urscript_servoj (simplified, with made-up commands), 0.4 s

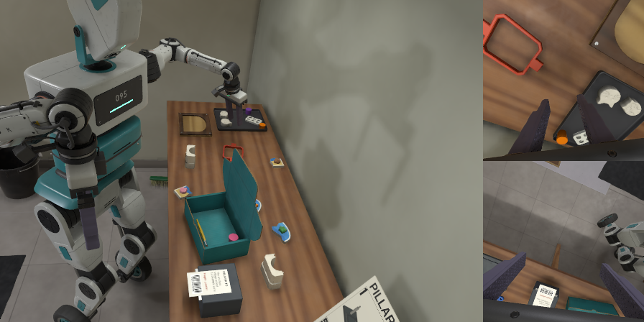R joints 150 65 -124 101 116 -107 -18, 383 -377 357, 0 0 -100, -77 64 0, 128. L joints 109 115 -111 117 66 -86 78, 268 594 104, 8 26 -96, -95 30 0, 47. Torso joints 376. Base. Camera 850 -768 955, -29 76 -59, 89 44 13
right: servoj([2.6111, 1.1364, -2.1632, 1.7627, 2.0305, -1.8632, -0.3077])
right: rq_move(0)
left: servoj([1.8995, 2.0019, -1.9458, 2.0500, 1.1516, -1.5043, 1.3533])
left: rq_move(161)
set_torso([0.376])
set_base([0.000, 0.000, 0.0000])

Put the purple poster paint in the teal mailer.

right: servoj([2.6097, 1.1382, -2.1643, 1.7665, 2.0285, -1.8608, -0.3063])
left: servoj([1.9125, 2.0028, -1.9094, 1.7176, 1.1809, -1.4291, 1.0939])
set_torso([0.377])
set_base([0.000, 0.000, 0.0002])
